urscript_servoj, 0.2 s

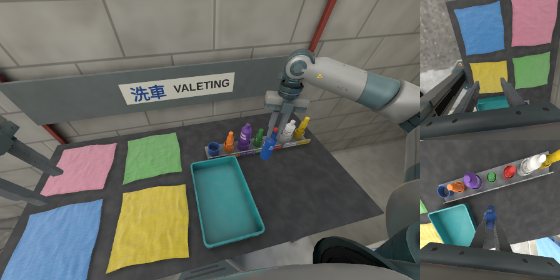R joints 77 61 -71 114 -86 101 -104, 507 -350 232, -11 4 -99, -39 -92 1, 21. L joints 139 71 -122 139 -65 82 -26, 373 309 343, 0 -14 -99, 100 1 0, 61. Torso joints 763. Base. Head -12 48. Camera 132 -17 686, 65 -14 -74, -21 -98 0
servoj([1.3472, 1.0698, -1.2403, 1.9962, -1.5079, 1.7685, -1.8215]) # right
rq_move(213) # right
servoj([2.4315, 1.2338, -2.1263, 2.4263, -1.1395, 1.4250, -0.4572]) # left
rq_move(133) # left
set_torso([0.763])
set_base([0.000, 0.000, 0.0000])
set_head([-0.2088, 0.8368])

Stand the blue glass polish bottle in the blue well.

servoj([1.3634, 0.9347, -1.2451, 1.9842, -1.5084, 1.7785, -1.7248]) # right
rq_move(224) # right
servoj([2.4316, 1.2350, -2.1263, 2.4271, -1.1395, 1.4248, -0.4572]) # left
set_base([0.000, 0.000, 0.0001])
